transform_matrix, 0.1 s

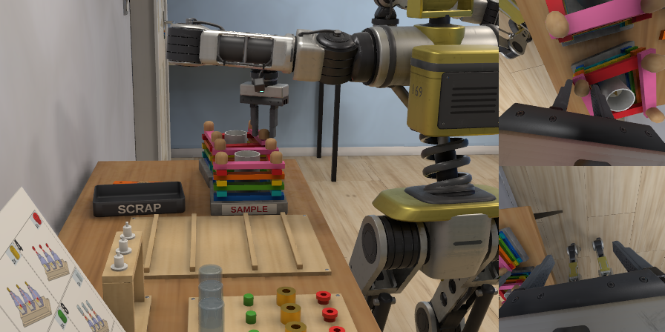R 402 -30 243, 0 0 -100, 0 -100 0, 110. L 328 302 124, 0 -1 -100, 56 83 -1, 36. Base. Camera -1271 658 509, 94 -19 -28, -19 -98 1
right matrix: 1.000 0.000 0.000 0.402 0.000 -1.000 0.000 -0.030 0.000 0.000 -1.000 0.243; gripper: 0.110
left matrix: -0.830 0.558 -0.001 0.328 0.558 0.830 -0.006 0.302 -0.003 -0.006 -1.000 0.124; gripper: 0.036
base: 0.000 0.000 0.000

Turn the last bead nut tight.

right matrix: 1.000 0.000 0.000 0.402 0.000 -1.000 0.000 -0.031 0.000 0.000 -1.000 0.243
left matrix: -0.840 0.543 -0.001 0.328 0.543 0.840 -0.007 0.302 -0.003 -0.006 -1.000 0.124; gripper: 0.041
